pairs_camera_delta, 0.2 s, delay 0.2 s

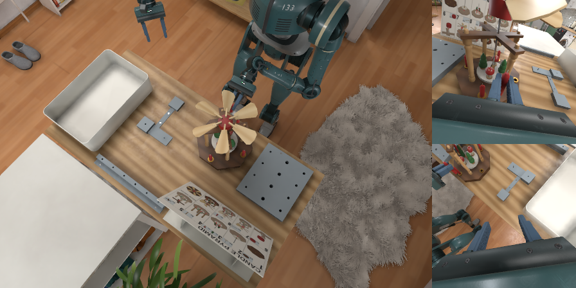R -243 -442 1211, 15 75 64, -96 27 -10, 60. L 67 -161 1263, -48 87 4, -86 -48 18, 13. Base. Camera 2078, -1 -35 -94

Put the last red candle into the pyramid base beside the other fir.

R: position x=+0 y=+0 z=+0 rotation rx=+0.0 ry=+0.0 rz=+0.0 | L: position x=-84 y=+3 z=+10 rotation rx=+0.0 ry=-4.8 rz=-12.5 grip=-13 | base forward=+0 left=+0 turn_left=+0.0
